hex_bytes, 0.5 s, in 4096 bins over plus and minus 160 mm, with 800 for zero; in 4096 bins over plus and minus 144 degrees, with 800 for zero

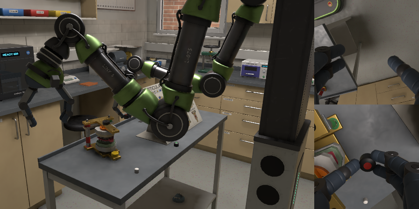R -135 425 1231, 7 99 8, 94 -10 32, 15, tips 0 -17 145, 12 14 147, -12 16 146. L -279 257 696, 0 100 0, -84 0 -54, 60, tips 0 39 145, 12 -38 146, -12 -38 147. Base. Camera 590, 1 29 96, 100 -2 0

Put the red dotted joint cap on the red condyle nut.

8572DD69D81F7DE860FFB8008008008008008008008008007FE805803800800800858800800800800800800800800800800800800
